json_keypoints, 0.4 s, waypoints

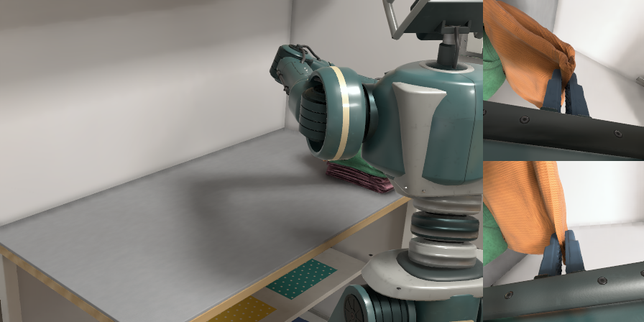R 675 -111 1009, 66 64 -39, 30 25 92, 7. L 599 -15 1008, 90 23 -37, 31 26 91, 7. Base. Camera -1133 614 1545, 91 -17 -37, -17 -98 4
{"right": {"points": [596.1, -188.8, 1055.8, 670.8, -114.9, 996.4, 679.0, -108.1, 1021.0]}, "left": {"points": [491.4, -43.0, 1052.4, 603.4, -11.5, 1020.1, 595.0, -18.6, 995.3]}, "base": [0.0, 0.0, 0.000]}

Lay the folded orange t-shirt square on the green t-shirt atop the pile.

{"right": {"points": [519.2, -247.1, 983.7, 586.3, -179.1, 910.0, 596.2, -170.9, 930.6]}, "left": {"points": [414.3, -102.7, 979.0, 520.5, -74.8, 929.1, 510.3, -83.1, 908.7]}, "base": [0.0, 0.1, 0.000]}
